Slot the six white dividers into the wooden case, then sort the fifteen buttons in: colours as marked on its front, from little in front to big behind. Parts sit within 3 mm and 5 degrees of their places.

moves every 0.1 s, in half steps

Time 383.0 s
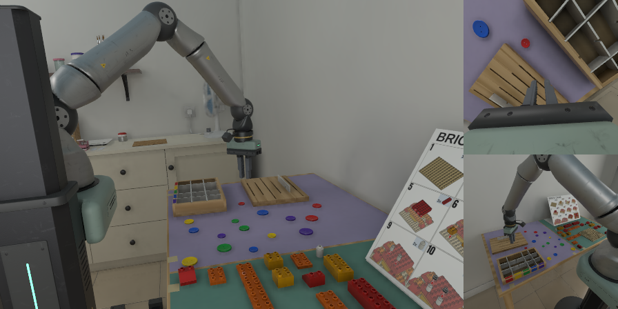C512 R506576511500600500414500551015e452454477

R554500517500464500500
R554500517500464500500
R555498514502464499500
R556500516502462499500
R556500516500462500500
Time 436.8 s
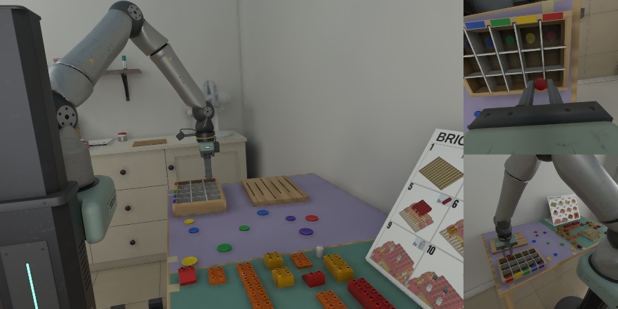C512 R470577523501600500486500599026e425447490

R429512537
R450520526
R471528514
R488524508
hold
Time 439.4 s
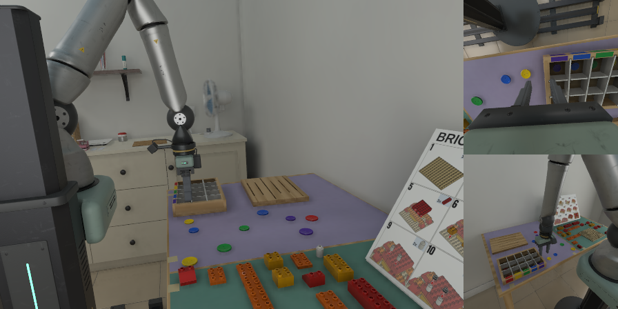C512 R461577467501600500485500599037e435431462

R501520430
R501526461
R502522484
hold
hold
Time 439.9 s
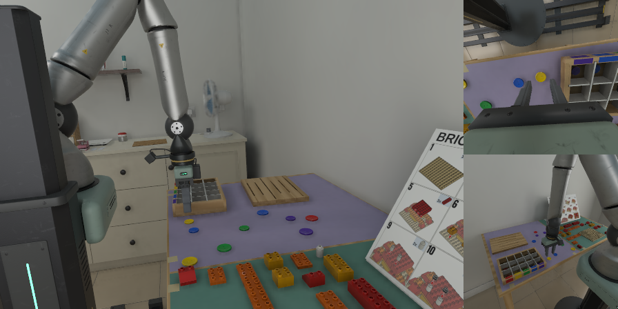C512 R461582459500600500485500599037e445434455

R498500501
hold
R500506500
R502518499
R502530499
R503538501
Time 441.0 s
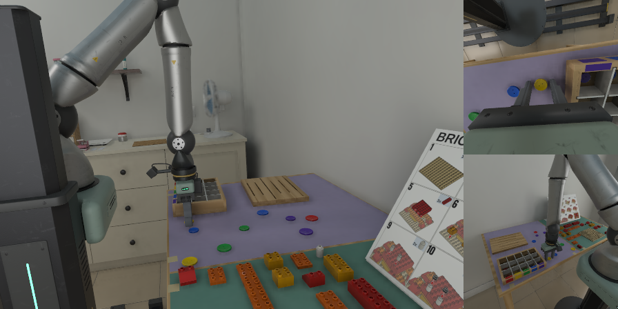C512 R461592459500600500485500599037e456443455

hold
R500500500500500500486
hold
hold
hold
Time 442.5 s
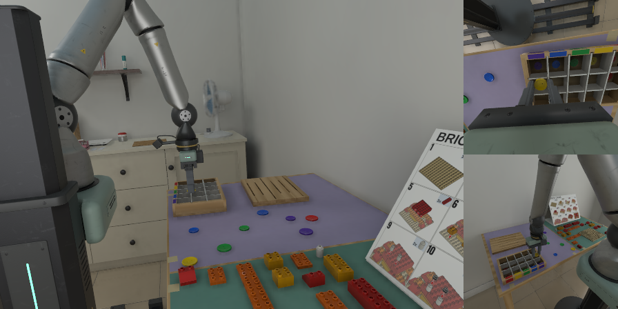C512 R462576485500600500486500599026e428434472

R499502608
R500502605
R499506597
R501514581
R501520557
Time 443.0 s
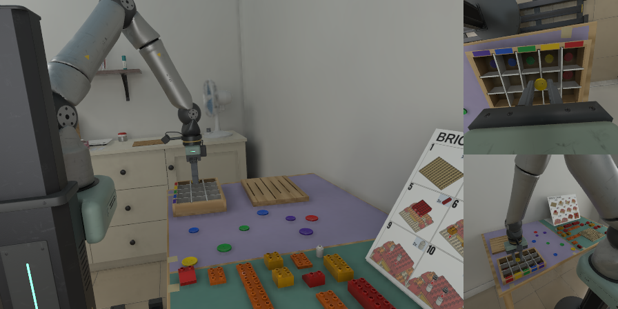C512 R462578512500600500485501599026e421442486

R501526531
R499522513
R501512504
R500502500
hold
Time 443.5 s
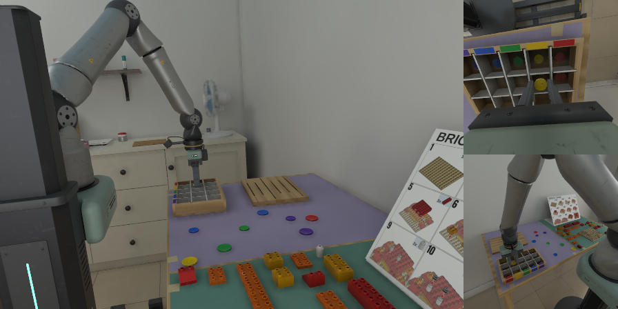C512 R462582517500600500485500599026e422446490

hold
R500500500500500500510
R500500500500500500506
hold
hold
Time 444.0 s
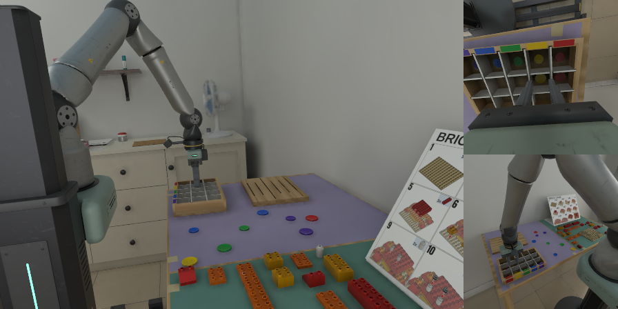C512 R462582517500600500485500599032e422446490

R502492496
R504478492
R515474471500500500505
R529480442
R544488421
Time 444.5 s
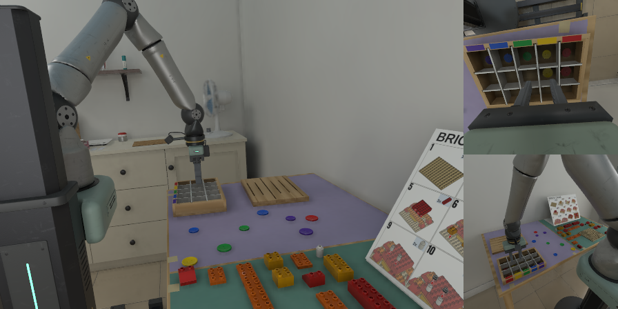C512 R465577510501600500485500599037e424442485

R549496410
R551500407
R550500405
R550498405
R550498405
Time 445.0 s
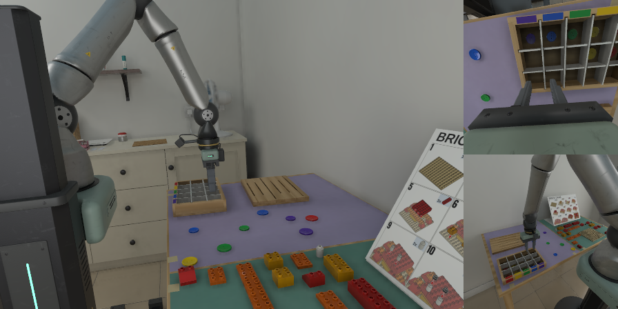C512 R479577485500600500485500599037e437438472

R550500405
R551500407
R553500405
R553498405
R548502409
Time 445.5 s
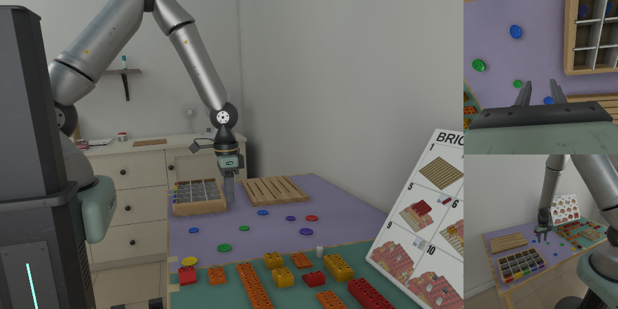C512 R493576458500600500485500599037e450438457

R543510416
R535518436
R519526463
R507522486
hold
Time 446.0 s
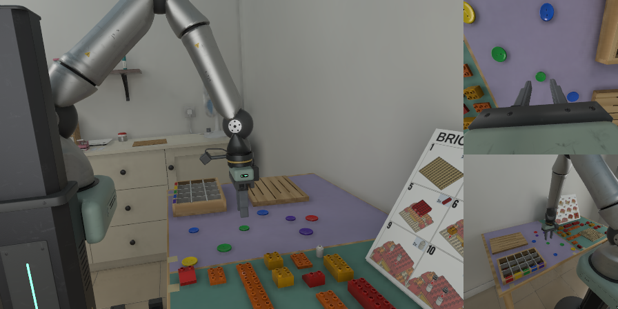C512 R500581444500600500485500599037e459442449

hold
hold
R500512500
R500526500
R501536502
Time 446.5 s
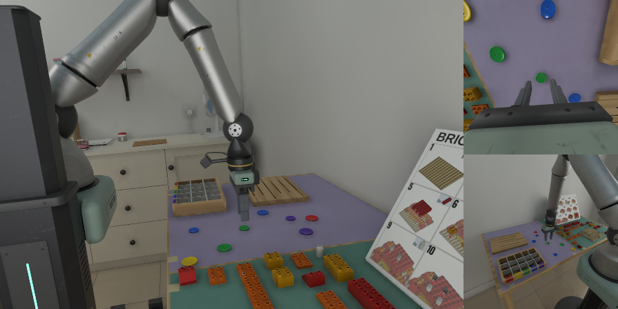C512 R500584444500600500486500599037e461444448

R501538502
R500534500
R500524500
R498512501
R500504500
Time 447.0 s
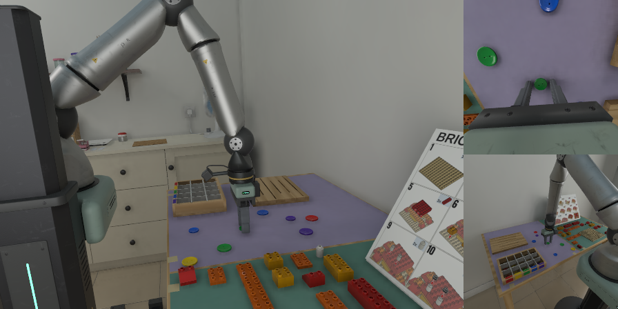C512 R500592444500600500485500599037e466449448

hold
R500500500500500500485
hold
hold
hold
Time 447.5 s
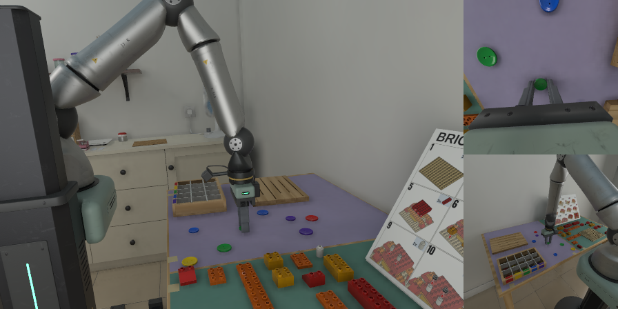C512 R500592444500600500486500599026e466449448

R500496500
R500482500500500500495
R499466503
R493442512e456462520
R483428525
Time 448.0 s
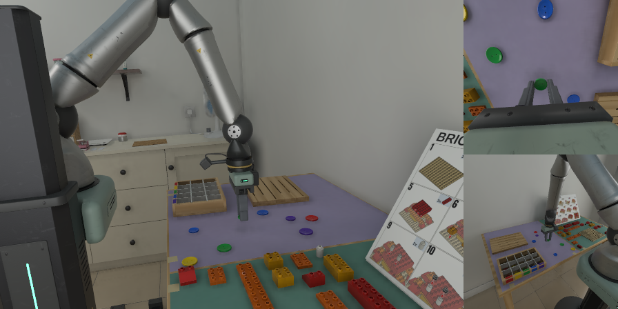C512 R499582446500600500485500599026e460444450

R466444554
R454470579
R445490591
R442498593
R444500592
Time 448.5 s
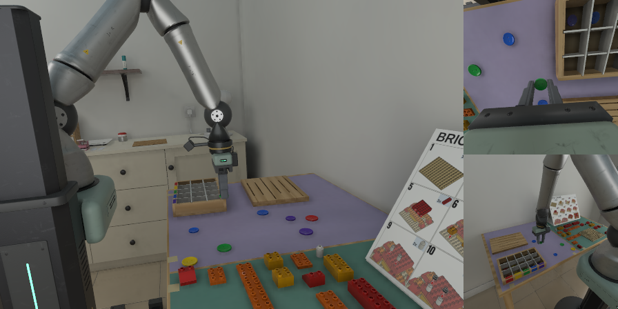C512 R486576468500600500486500599026e445437462

R445502594
R444502592
R444502592
R444502592
R446502588
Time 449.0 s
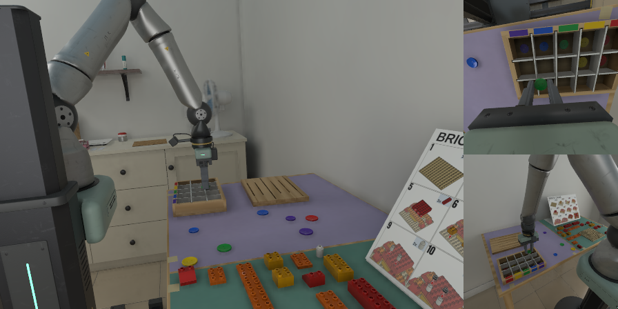C512 R470576493500600500485500599026e431438476

R454508576
R465516559
R479524538
R490526518
R496518505
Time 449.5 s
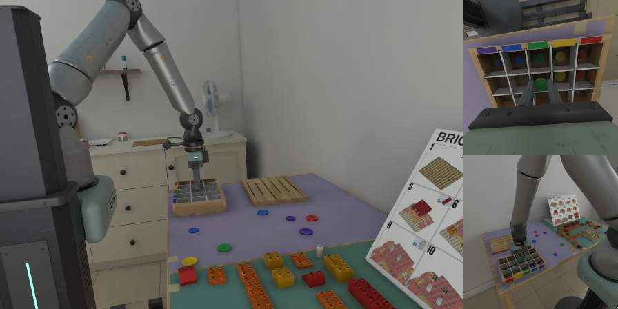C512 R464582505500600500486500599026e426443485

R498506501
hold
hold
R500500500500500500510
R500500500500500500507
hold
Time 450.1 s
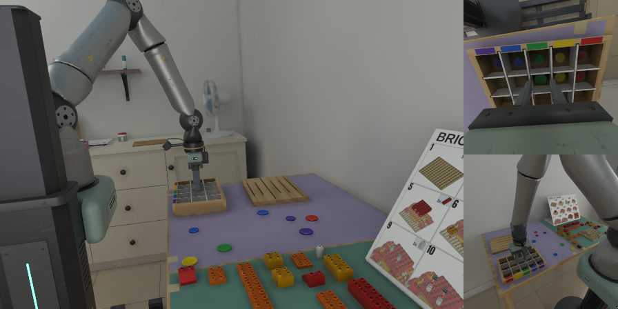C512 R463582505500600500486500599036e426443485

hold
R501492497
R501478490
R502474467500500500510
R504480433500500500504
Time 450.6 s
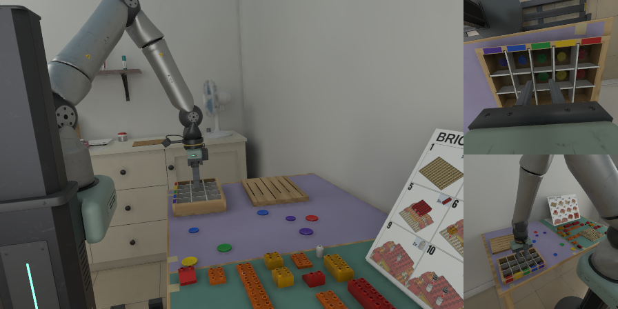C512 R464578502500600500486500599035e425440482

R506488407
R506494396
R505500391
R507500390
R507498390
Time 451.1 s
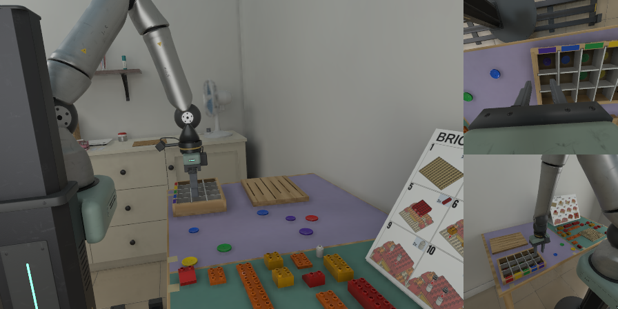C512 R465577474500600500486500599037e435433465

R507500390
R506504396
R505510403
R504516426
R503524457
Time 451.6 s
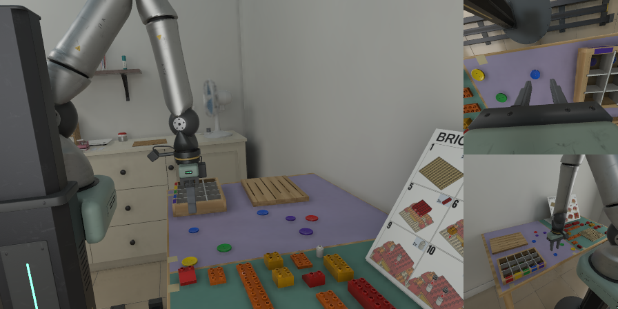C512 R467578447500600500485500599037e446431446

R501522483
R501512494
hold
hold
hold
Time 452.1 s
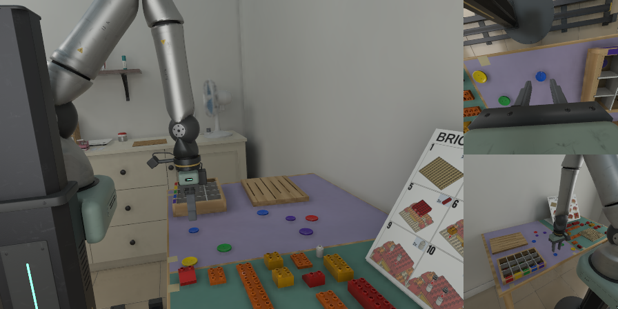C512 R467582445500600500486500599037e450434444

R500512500
R500524500
R500534500
R500538500
R500534500
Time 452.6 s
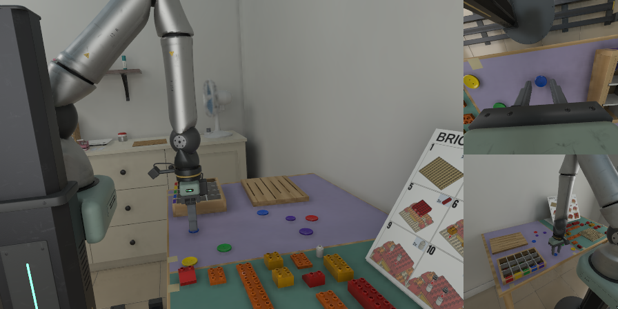C512 R467589445500600500486500599037e458439442

R500524500
R500512500
hold
hold
R500500500500500500486
hold
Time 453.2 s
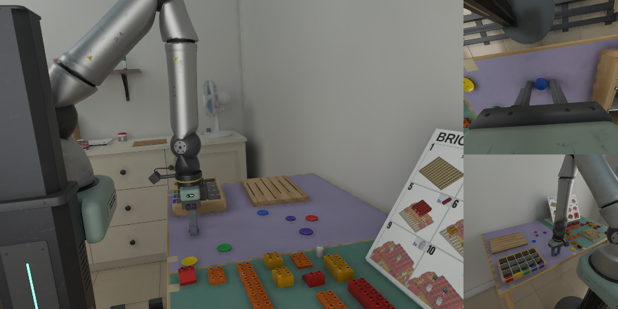C512 R467592445500600500486500599035e462443441

hold
hold
R500498500
R500482500500500500495
R499464503
R498442516
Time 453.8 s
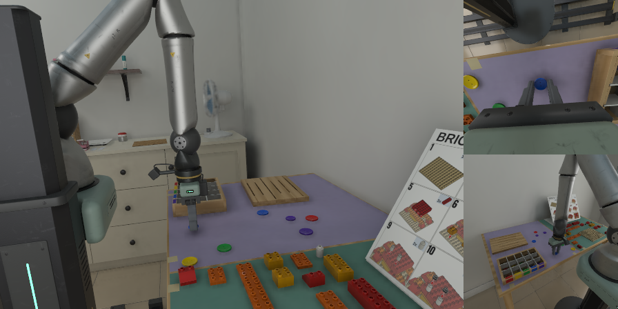C512 R467588445500600500486500599026e457439442

R499428534
R497444564
R497470593
R497490608
R496500610
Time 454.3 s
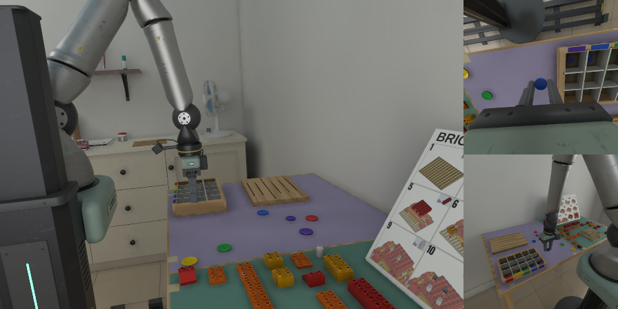C512 R466576464500600500486500599026e437431460

R498504609
R497504608
R496508592
R498516573
R501524545
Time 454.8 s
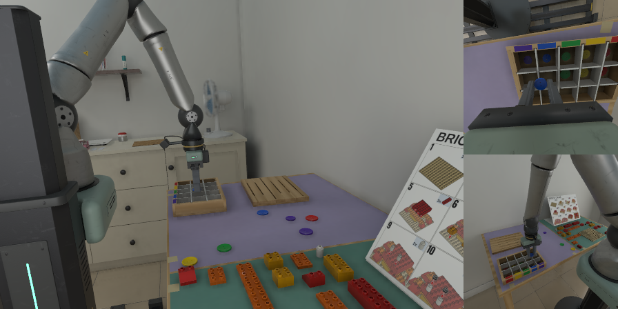C512 R465578490500600500486500599026e429437476

R500528522
R499518506
hold
R500500500
hold
hold
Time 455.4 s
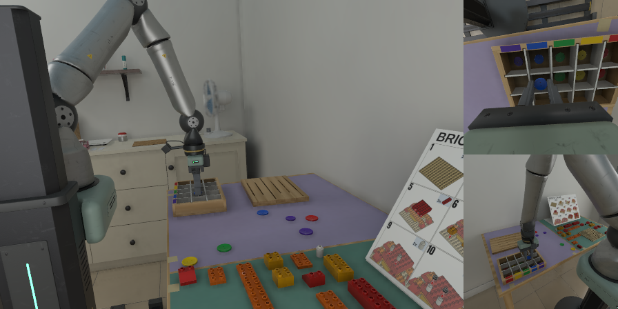C512 R465582493500600500486500599026e431440479

hold
R500500500500500500510
R500500500500500500506
hold
hold
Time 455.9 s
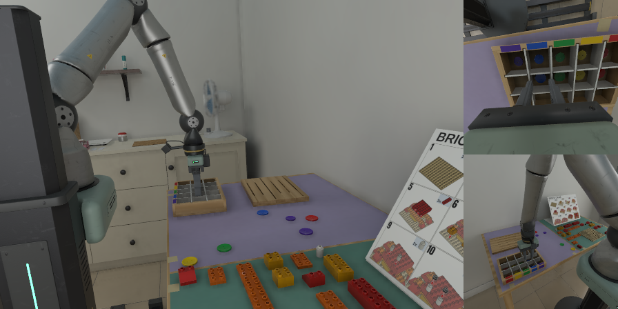C512 R465582493500600500486500599032e431440479

R503492498
R507480496
R524474486500500500505
R551478471
R575488460
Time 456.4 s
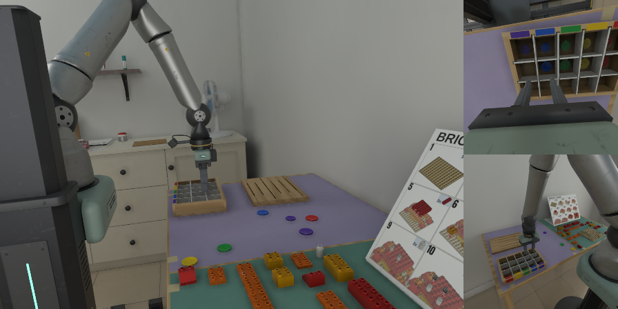C512 R473577489500600500486500599037e432438476

R585496454
R590498451
R591500449
R590500451
R590500451
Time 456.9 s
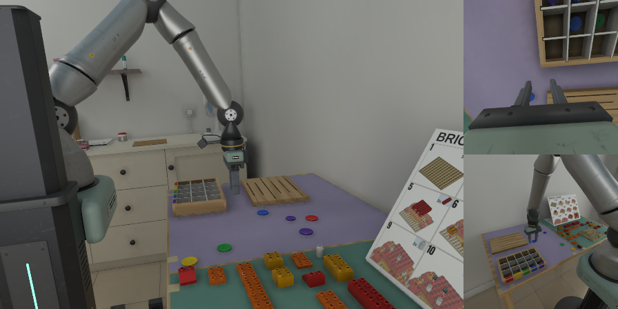C512 R498577475500600500486500599037e446442469

R590498451
R590500451
R590500451
R590500451
R586504453
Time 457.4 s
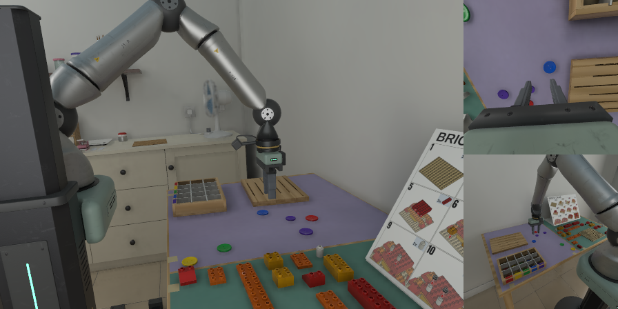C512 R523577462500600500486500599037e460450462

R577510457
R558518469
R534524482
R513520494
hold
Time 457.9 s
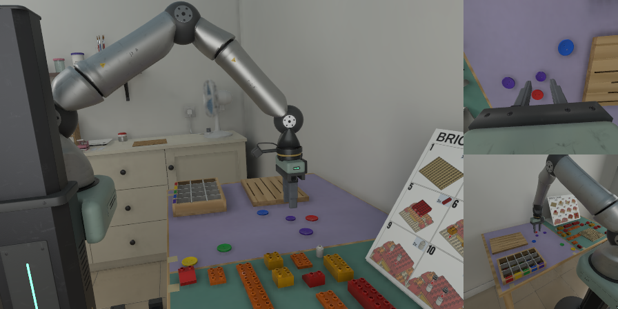C512 R533581456500600500486500599037e469459458

R500502500
R500500500
hold
R500506500
R500518500
R500530500
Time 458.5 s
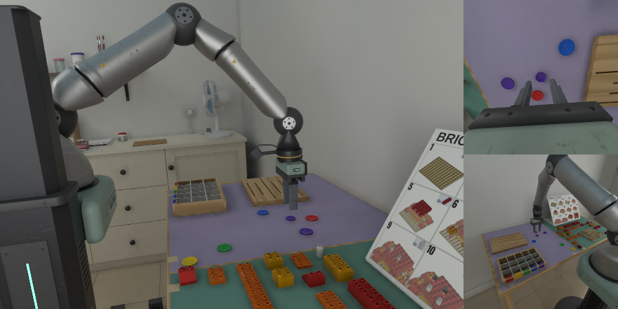C512 R533583456500600500486500599037e470460458

R500538500
R500538500
R500530500
R501518502
hold
